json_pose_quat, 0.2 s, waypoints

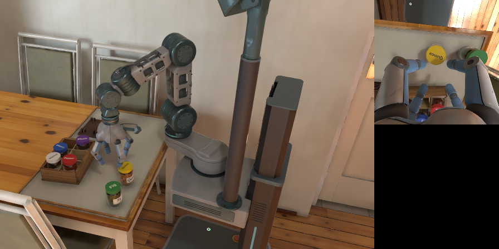R 395 160 135, 1 0 -100, 53 85 1, 72, tips 0 -46 157, 45 0 157, 0 45 157, -46 0 158. Base. Camera -196 1016 951, 28 -79 -55, -93 -36 4
{"arm": {"position": [0.395, 0.160, 0.135], "rotation": [0.006, 0.274, 0.962, 0.003], "gripper": 0.072, "thumb": [0.000, -0.046, 0.157], "index": [0.045, 0.000, 0.157], "middle": [0.000, 0.045, 0.157], "ring": [-0.046, 0.000, 0.158]}, "base": [0.000, 0.000, 0.000]}

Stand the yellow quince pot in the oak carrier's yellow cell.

{"arm": {"position": [0.363, 0.152, 0.126], "rotation": [0.000, 0.274, 0.962, 0.000], "index": [0.046, 0.000, 0.157]}}
